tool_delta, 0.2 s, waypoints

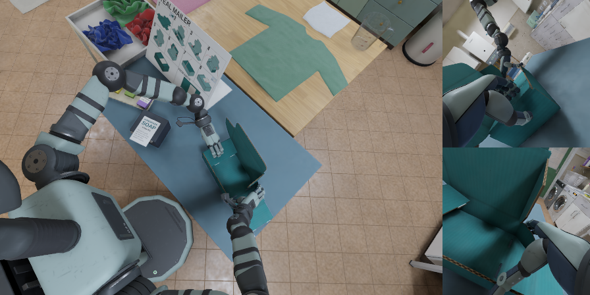R 136 901 133, -24 88 41, 91 6 41, 81, tips 13 -31 89, 18 110 89, 3 111 91, -11 111 88. L 15 887 299, 20 92 -34, -46 40 80, 45, tips 13 -11 104, 18 -68 105, 3 -68 105, -11 -69 102. Base. Camera 1814, 5 94 33, 100 -6 0

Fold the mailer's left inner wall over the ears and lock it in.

R498499507498500499500t495508506i500496503m500499501r500499501 L499502513494500500501t500501500i500500500m500500500r500500500
